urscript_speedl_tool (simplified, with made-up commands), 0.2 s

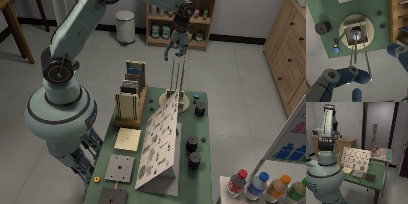R 145 687 991, 1 100 1, -66 0 75, 72, tips 0 12 131, 52 30 150, -52 30 150. Base. Camera 1041, 2 72 70, 100 -3 0

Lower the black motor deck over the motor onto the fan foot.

speedl(in_tool([0.153, -0.070, 0.009, 0.02, -0.01, 1.54]), a=5)
rq_move(105)
set_thumb([0.000, 0.003, -0.005])
set_index([0.023, 0.014, -0.006])
set_middle([-0.023, 0.014, -0.006])
set_base([0.000, 0.000, 0.00])
